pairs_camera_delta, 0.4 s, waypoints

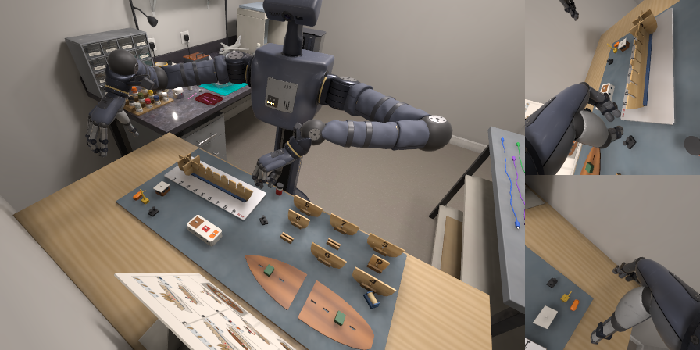R -429 -98 717, -6 74 67, -45 58 -67, 96, tips 15 -12 123, 21 106 124, 4 106 125, -13 107 122, -28 104 102. L 11 27 770, -15 84 52, 98 8 15, 13, tips 15 -33 125, 24 -61 125, 7 -61 126, -10 -40 66, -21 -39 60. Base. Camera 671, 6 -74 -67

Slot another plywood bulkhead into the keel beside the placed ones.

R: position x=+0 y=+0 z=+0 rotation rx=+0.0 ry=+0.0 rz=+0.1 thumb thumb_x=+0 thumb_y=+0 thumb_z=+0 | L: position x=+139 y=+55 z=-35 rotation rx=+1.2 ry=-13.8 rz=-12.8 grip=+1 thumb thumb_x=+0 thumb_y=+1 thumb_z=+0 middle middle_x=+0 middle_y=+0 middle_z=+0 ring ring_x=+0 ring_y=+0 ring_z=+0 little little_x=+0 little_y=+0 little_z=+0 | base forward=+0 left=+0 turn_left=+0.0
